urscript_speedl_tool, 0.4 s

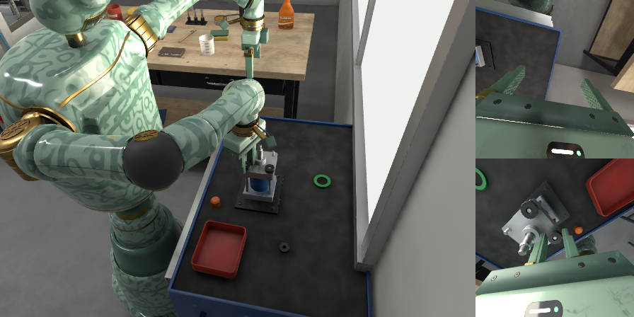R -11 653 627, 0 100 0, -62 -1 -79, 30. L 21 573 989, 0 100 0, 22 0 98, 110. Base. Camera 795, -4 71 70, 100 5 0

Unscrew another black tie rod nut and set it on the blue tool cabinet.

speedl(in_tool([0.000, -0.002, 0.002, 0.00, -0.01, 2.25]), a=5) # right
rq_move(186) # right
speedl(in_tool([0.000, 0.000, 0.000, 0.00, 0.00, 0.00]), a=5) # left
rq_move(0) # left
set_base([0.000, 0.000, 0.000])
